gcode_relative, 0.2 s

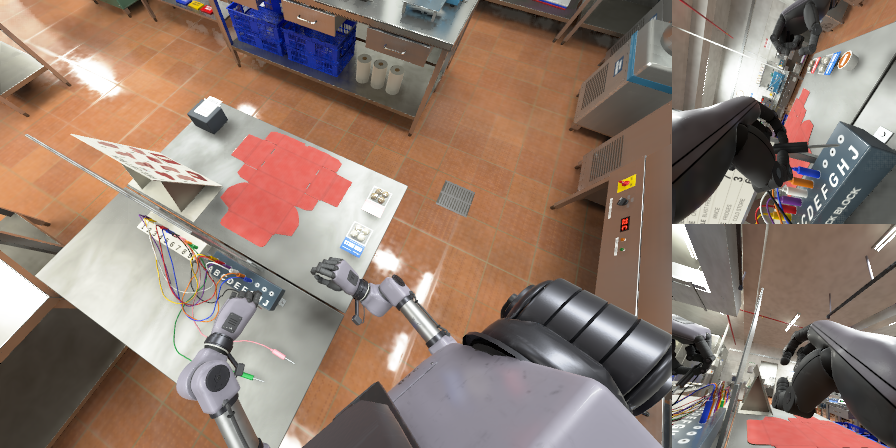R 333 -34 175, 73 63 -28, 44 -10 89, 8, tips 15 30 108, 22 63 109, 5 43 74, -11 40 66, -27 38 60. L 388 163 156, 60 -13 -79, -23 92 -32, 0, tips 14 -35 107, 22 -56 109, 5 -45 62, -12 -43 56, -28 -40 51. Base. Head -34 69. Camera 206 -31 861, 30 -20 -93, -57 -82 0

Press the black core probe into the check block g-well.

T1 G91 G1 X0.0 Y0.0 Z0.0 A0.0 B0.0 C0.0 S8.2
T2 G91 G1 X17.3 Y-4.1 Z3.4 A2.0 B-10.2 C-3.4 S0.3
T2 M100 (index) 0.0 1.0 0.0
